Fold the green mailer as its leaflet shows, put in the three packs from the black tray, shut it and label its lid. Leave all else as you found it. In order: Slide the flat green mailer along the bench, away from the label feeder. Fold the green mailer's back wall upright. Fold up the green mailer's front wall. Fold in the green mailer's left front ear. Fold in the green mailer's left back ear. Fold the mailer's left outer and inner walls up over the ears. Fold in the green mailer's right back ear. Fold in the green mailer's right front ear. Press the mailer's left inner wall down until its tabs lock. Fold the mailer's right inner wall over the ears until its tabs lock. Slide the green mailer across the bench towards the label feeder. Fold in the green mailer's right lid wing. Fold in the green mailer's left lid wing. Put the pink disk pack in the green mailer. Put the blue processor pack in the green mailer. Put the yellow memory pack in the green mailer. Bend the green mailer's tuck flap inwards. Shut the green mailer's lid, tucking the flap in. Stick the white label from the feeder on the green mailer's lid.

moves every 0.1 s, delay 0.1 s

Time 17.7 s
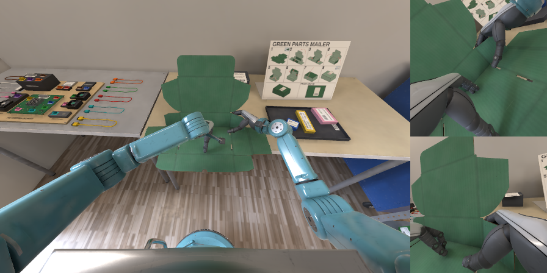C552 R530620362421561508501488599062t515508625i521585626m504585625e580603264 L504626344503600498478499402096t515512623i521399626m504395625e432586289 E500552

hold
Ri501497500
Lm502491500
hold
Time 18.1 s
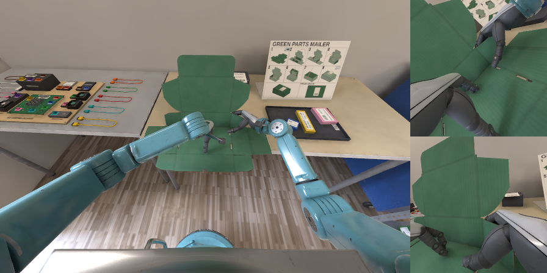C552 R530620362421561508501488599062t515508625i521585625m504585625e580603264 L504626344503600499478499402096t515512623i521399626m504394625e432586289 E500552

R499501499500500499500t500498500i501499500m500502500
R499504494503501496500i500500499
R499506488508502492500m500502500
R499509485507501493500 Lm502494499
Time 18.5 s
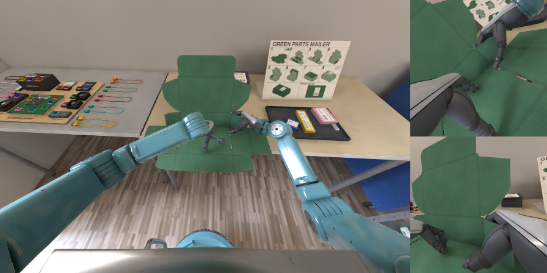C552 R530620360425564513502482598066t515507625i521589624m504587625e580604260 L504626344503600499478499402096t515512623i521399626m504392626e432586289 E500552

R499512486503500496500i500497501
R500516493501500498500i500495501 L498510500m502496499
R500519500
R500517501i500492501 Lm501497500
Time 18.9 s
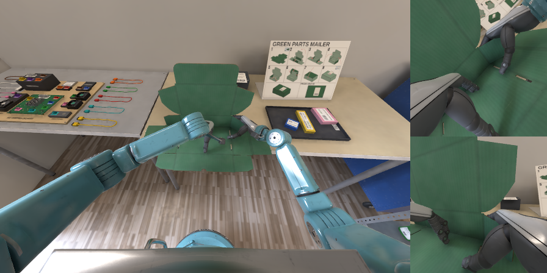C552 R530624358427566517503478598068t517506625i521590625m504589626e581606257 L504626344503600498478499402096t515512623i521399626m505391624e432586289 E500552

Ri500496501m500500499
Ri500498501m500501500 Lm501499501
Rt495501500
Ri499498500 Lm501500501
Lm501500502
Lm501501502
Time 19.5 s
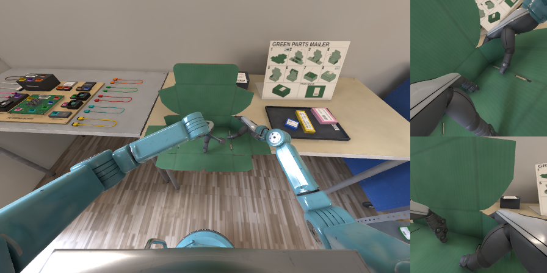C552 R531625359427566516502479598068t520506625i521589625m504589625e581606258 L504626344503600498478499402096t515512623i521398626m504391625e432586289 E500552

hold
Lm501501501
Lm501502501
hold
Lm501503502
L498507499t500492501i500501500m500506501
L500495496497500500500t500486502i500506500m500511501
L504485487501501500500t500485501i500508499m500515500
L511482463513504498500t500495500i500507499m500512500
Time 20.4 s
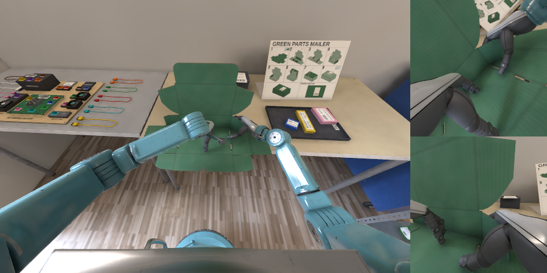C552 R530625358427566515502480598069t523506625i521590625m504589625e581606257 L505623341503600499478500403081t515500625i521406626m504402626e431586288 E500552

L516488438523507496500t500497500i500502499m500510500e485522477
L515493432525506495500t500497500i500504500m500505500e487525473
L509497442522503495500i500502500m500500499e493522473
L503507459516500496500t500486500i500509501m500503500e495519475
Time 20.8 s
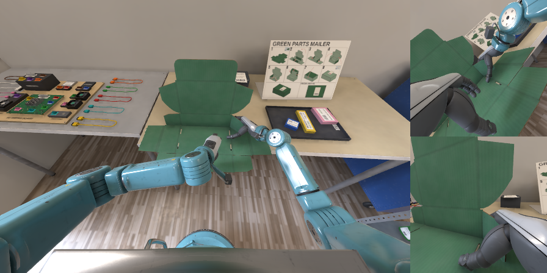C552 R530625358426566515502480598069t523506625i521591625m504589625e581606257 L511619317510594532472534410070t515495625i521410625m504410625e426595278 E500552

L499518473511498497500t500499500i500501500m500501500e496516478
L498525488507498498500t500490500i500508500m500506500e496511483
L499525500505499498500t500506499i500497499m500501500e496506490
L500516511
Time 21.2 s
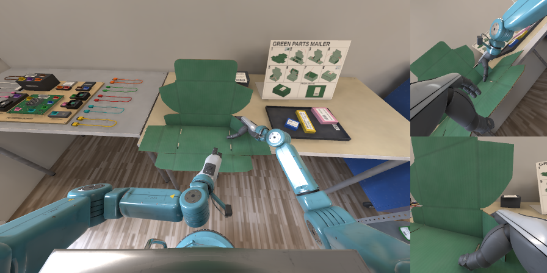C552 R530625358426566515502480598069t523506625i521591625m504589625e581606257 L510627311513589544475546415058t515488625i521416626m504414625e424600271 E500552

L500504519t500507500m500498500
L501484520499500500500
L501467518497500501500e503487518
L501459523494500502500t500498500e506482525
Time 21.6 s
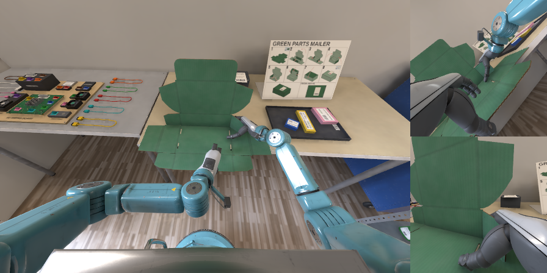C552 R530625358426566515502480598068t523507625i521591625m504589625e581606257 L511622318512589543475545414073t515500624i521412625m504412625e425597275 E500552

L502460530492500502500t500493500e509478528
L503470537491500502500t500491500
L502481541491500503500t501491500
L502491541491500502500t501492501
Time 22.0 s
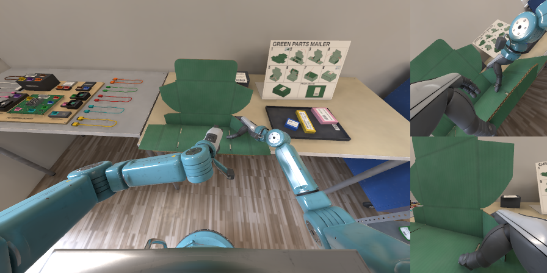C552 R530625358426566516503480598068t523507625i521591625m504589625e580606257 L511610331509595531474533409071t515498624i521412625m504412625e429589286 E500552

L502500540493500502500t501491501
L502506534495500501500
R499508498 L501508526497500501500t501490500e505492507
L500506515t500490500e502495505
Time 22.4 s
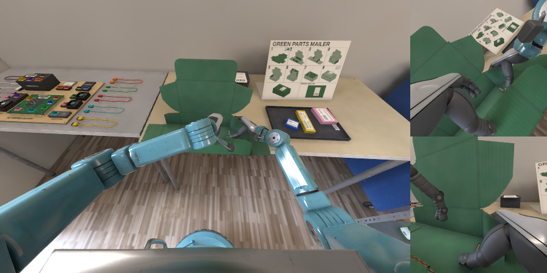C552 R530625358426566516503480598068t524507625i521591625m504589625e580606257 L512612344507597523473524407069t516496624i521412625m504412625e432585290 E500552

L499502504
L489500485502497498500
L476499467503493496500t500495500i500499500m500499500
L461504465504492495500t499505501i500494500m500493500
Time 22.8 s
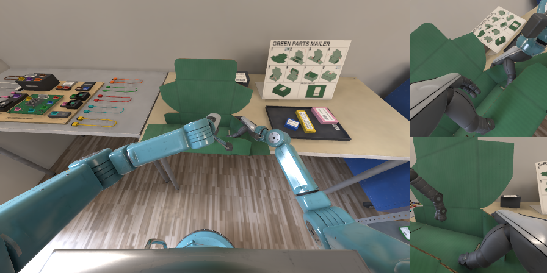C552 R530625358426566516503480598068t524507625i521591625m504589625e580606257 L507611339508596525478527406063t516489624i521411625m504412625e428587287 E500552

L451510474504493493500t499512501i500490500m500490500e450512470
L446513484503493493500t499513500e445504468
L445512491503493494500t499510499e447498468
L443512499504494495500t500505499e449492468
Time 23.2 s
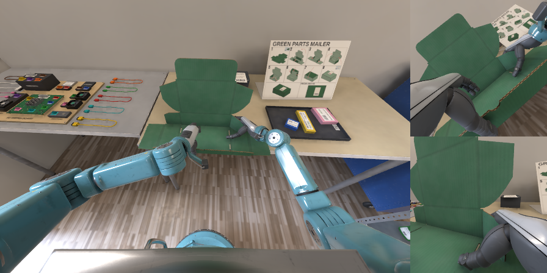C552 R530626358426566516503480598068t524507625i521591625m504589625e580606257 L486615331515594532491534406086t515503625i521402625m504402625e406590274 E500552

L444511504504495496500e453487469
L463507504502497498500
L486503502
hold
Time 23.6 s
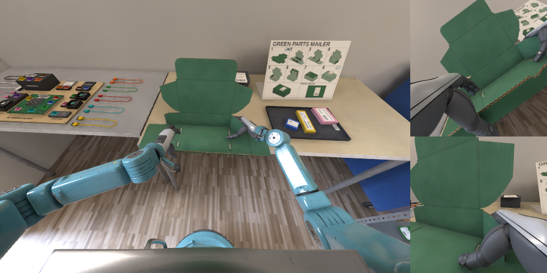C552 R530625358426566515503480598068t524507625i521591625m504589625e580606257 L470618333517592536497537407089t515505624i521402625m504402625e393586265 E500552

hold
Lt500499500
hold
hold
L500501501
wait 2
R499506498503500498500 L474505498501498499500
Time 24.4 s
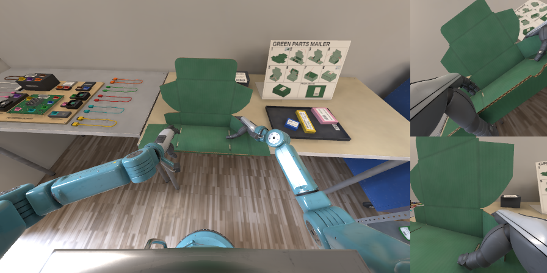C552 R530625358426566515503480598069t524506625i521591625m504589625e580606257 L470618333517592536497537407088t515505624i521402625m504402625e393586265 E500552

R499506497506500498500 L450508496502497498500
R499505496508500498500 L451506501502499497500
R499505497508500498500 L470502511
L491495525501503499500e496488509
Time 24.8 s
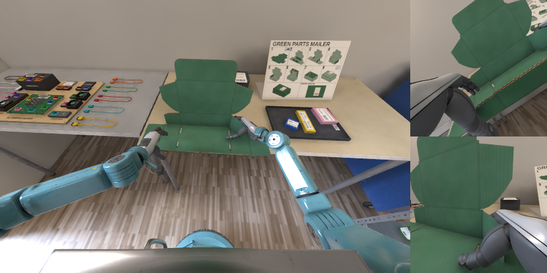C552 R530625358426565520503474596068t525506625i520591625m504589625e581606255 L454620333519590539500539408088t515505624i521402625m504402625e381578256 E500552

R499506498 L507488534500506500500
L517487532497509500500
L524491525494511501500
L530495516494513501500
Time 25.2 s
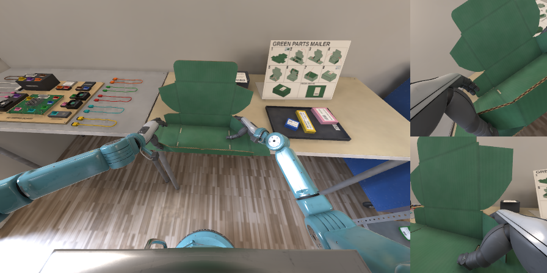C552 R530625358427564521503472596069t525506624i520591625m504589625e581607255 L457616345522591534490537408088t515505624i521402625m504402625e384575267 E500552

L535498509493514501500
L539503503491511502500
L541506499490506503500t502500501e528500530
L537509494490501503500t503500501e528504524
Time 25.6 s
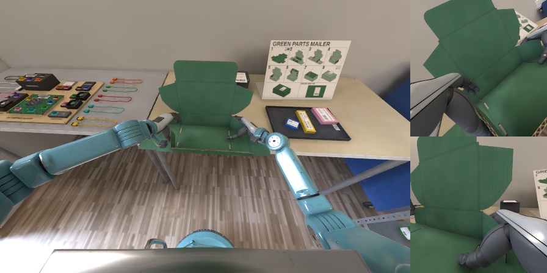C552 R530625358427565521503472596069t525506624i520591625m504589625e581607255 L473616348524595519473525407088t513505624i521402625m504402625e394574279 E500552

L530510490491497503500e526508516
L520511486494495502500t504499500e519510508
L510508487497495501500
L488498501500495499500
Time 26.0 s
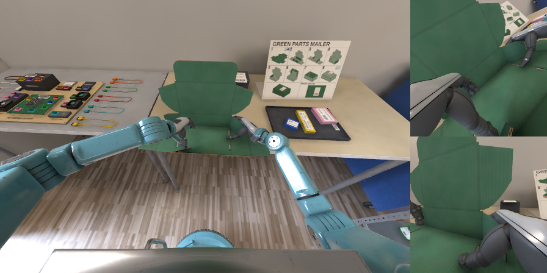C552 R530625358426564521503472596069t525506624i520591625m504589625e581607255 L484620342520597509476514404087t515503625i521402625m504402625e401577283 E500552

L467490516501496497500
R499506499502500498500 L447493524496497496500t501502500
L437500524491498496500t499502500
L438500521492498494500t498501500e471475486
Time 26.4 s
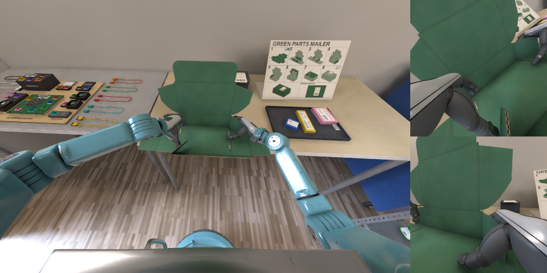C552 R530625358427565521503471596069t525506624i520591625m504589625e581607255 L468618349524597506481511402088t517505625i521402625m504402625e391570278 E500552

L445499518496498493500
L454500521499498494500
L464501527501499495500
L481501532501501496500
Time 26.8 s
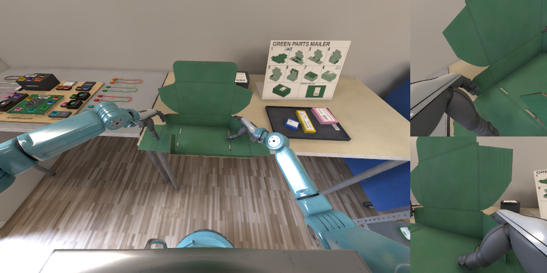C552 R530625358427565521503471596069t525506624i520590625m504589625e581606255 L446618358532595502485507401089t515505625i521402625m504402625e384564275 E500552

L499501532500504497500
L519501518500505499500
L530502500500505500500
L523502483500506501500
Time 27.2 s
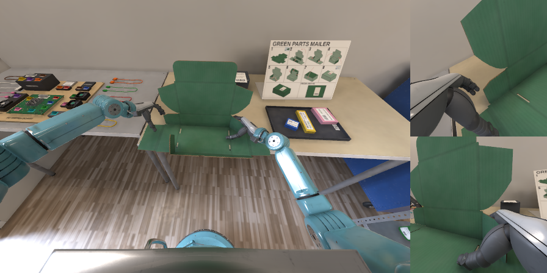C552 R530625358427565521503471596069t525505624i520590625m504589625e581606255 L449618367536593500480508402089t515505625i521402625m504402625e391566281 E500552

L509502472500508501500
L505501470501511502500
L510501473501513503500e490495492
L521500478502511506500e498496500
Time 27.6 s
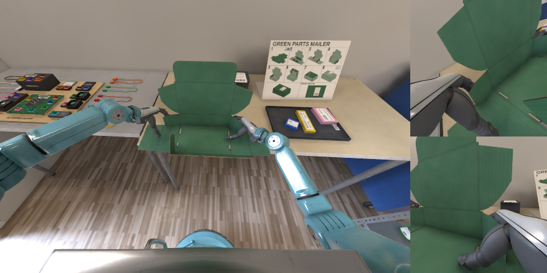C552 R530625358427565521502471596069t525506624i520590625m504589625e581607255 L454619356533594497466508406089t515505625i520401625m504402625e387565277 E500552

L531500484503506508500i501501501
L541503490505499508500
R501507499 L546505495507493507500i503500501
L545505501508489504500i503500500
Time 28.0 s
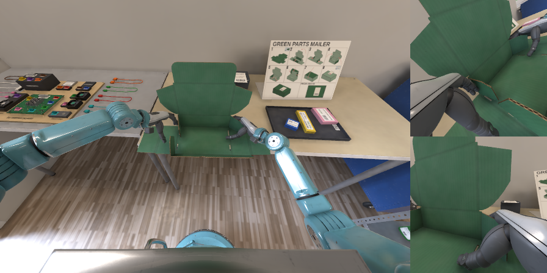C552 R530625358427565521503471596069t525505624i520590625m504589625e581607255 L466620350522597501462510408088t515505625i520403626m504402625e392569281 E500552

L540503507508486503500
L532502510507487502500i500500499m500498500
L521501508506489502500t501499500i499499500
L494499497502494500500i499499500m501497500
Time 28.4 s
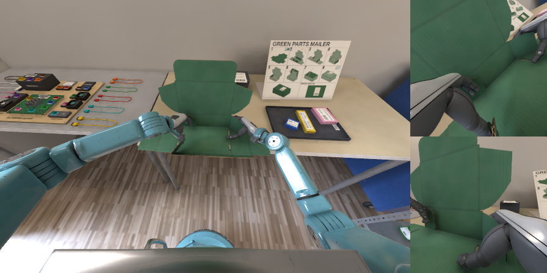C552 R530625358427564522503471596069t526505624i520591625m504589625e580607255 L481621352516598515478518404087t515505625i522402625m504404625e405578285 E500552

L468496488498498498500m501496500e471491485
L451497488499497499500m501497500e460486478
L450498494502496500500t500501500m500499500
L468500498502497501500m500501500
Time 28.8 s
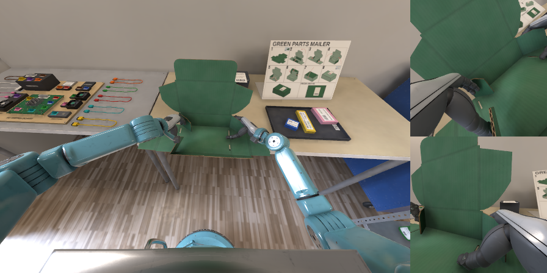C552 R530625358427564522503471596069t526506625i520591625m504589625e581607255 L467619349516597517484519403088t515504625i521402626m505400625e391574276 E500552

L488500500
hold
hold
hold
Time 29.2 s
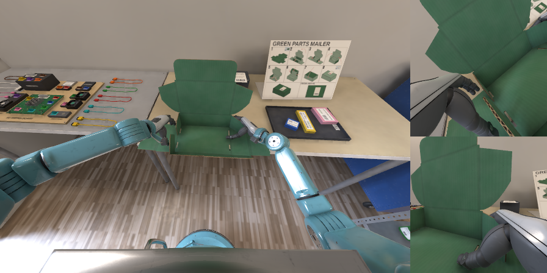C552 R530625358427564522503471596069t526506625i520591625m504589625e581607255 L462619348515597518485521403088t515505625i521402626m505401625e389573275 E500552

hold
hold
R499506497504499498500 L478501485507498501500t500503500i500498500m500498500
R499505497506499498500 L457503469515495502500t500508499i500493499m500492500
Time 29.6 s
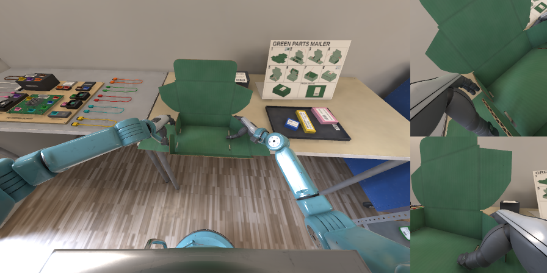C552 R530625358427564522503471596069t526506625i520591625m504589625e581607254 L461619348515597519486522403089t515505625i521401626m505401625e387573271 E500552

R498504496507500497500 L452508460519495502500
R499504497507500497500 L458514459520496501500i500496499
R499505498506500498500 L465522461521497501500e482498449
L472527463521498500500e491503458
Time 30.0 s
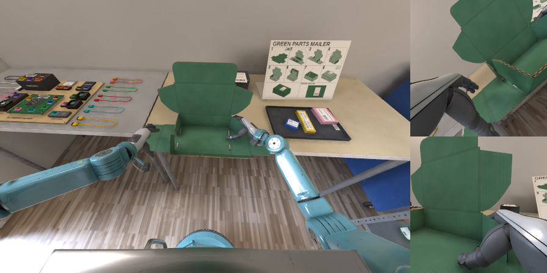C552 R530624358427563526502464593069t527506624i520591625m504589625e581607253 L441623333511588546491547412096t515512623i521394624m504394625e374572248 E500552

L478532465521498500500e500512466
L482539468522498501500e510524473
L489543473521499501500e519533481
L496541482517500500500e523534491
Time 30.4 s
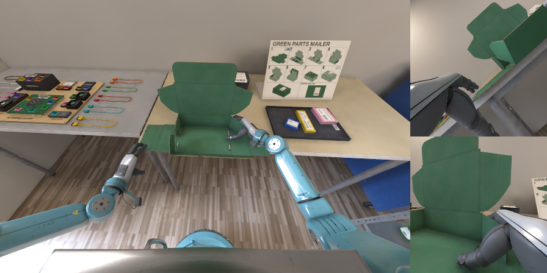C552 R530624358427563527503463593069t527506624i520591625m504589625e581607253 L432637320509569572493572431096t515512623i521394624m504393625e378581236 E500552

L500533497511500500500
L502520518506500500500
L503503530503500499500
L503479525500500496500
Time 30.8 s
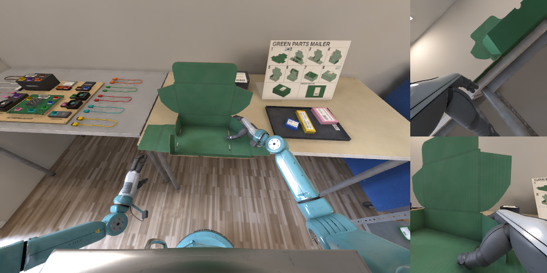C552 R530624358427563527503463593069t527506624i520591625m504589625e581607253 L432648322509557581494582443096t515512623i521394624m504393625e386590239 E500552

L504461513499500493500
L508450505498503489500
L516447502497506485500m499500500
L525447500496508482500
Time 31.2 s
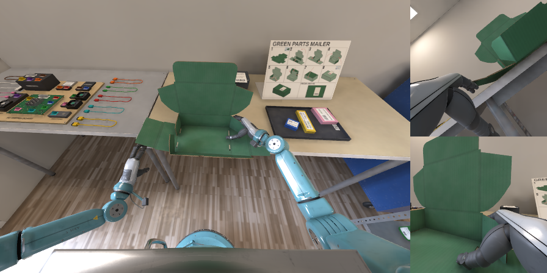C552 R530624358427563527503463593069t527506624i519592625m504589625e581607253 L435631327519557580503581441096t515512623i521394624m504394626e378582239 E500552

L534452498495508481500
L540460498495508482500e498496508
L543469498495508484500e505505511
L542479499496507489500e510511511
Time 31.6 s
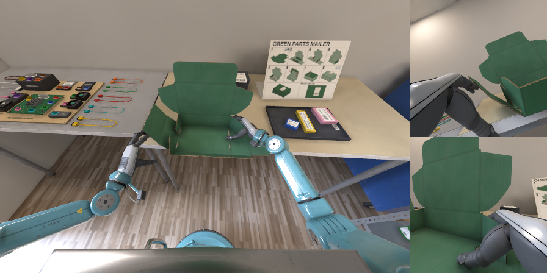C552 R530624358427563527503463593069t527506624i520591625m504589625e581607253 L451612326542555572517573434096t515513623i521395624m504394626e377579241 E500552

L538487504497506493500
L531493516498504496500i501498500
L525495526498505501500
L521495528496510508500
